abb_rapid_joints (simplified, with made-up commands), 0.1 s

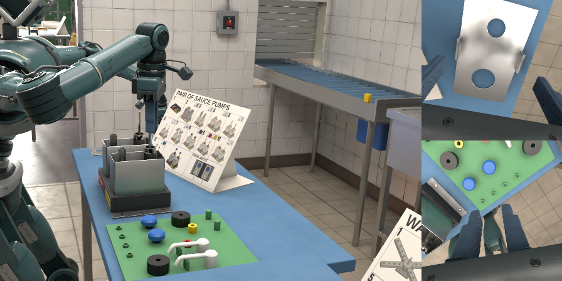R joints 104 67 -80 109 -77 109 -120, 398 -324 317, 0 0 -100, -27 -96 -1, 26. L joints 94 64 -120 67 -78 66 8, 483 515 57, 1 1 -100, -13 99 0, 110. Torso joints 427. Base. Camera 318 -1485 623, 18 94 -28, 98 -18 4
T_ROB_R: MoveAbsJ [104.4,67.2,-80.5,108.8,-76.7,109.2,-120.2], v10, fine, tool0;
T_ROB_R: g_MoveTo 25.7;
T_ROB_L: MoveAbsJ [93.5,63.6,-119.6,67.5,-78.1,65.6,8.2], v10, fine, tool0;
T_ROB_L: g_MoveTo 110.0;
Set_torso [427.3];
Set_base [0.0,0.0,0.0];

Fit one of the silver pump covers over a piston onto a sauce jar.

T_ROB_R: MoveAbsJ [106.7,67.2,-82.6,108.5,-76.0,108.9,-120.4], v100, fine, tool0;
T_ROB_L: MoveAbsJ [93.0,64.0,-121.5,69.5,-78.1,62.9,8.6], v150, fine, tool0;
Set_torso [424.1];
Set_base [0.1,-0.1,0.0];
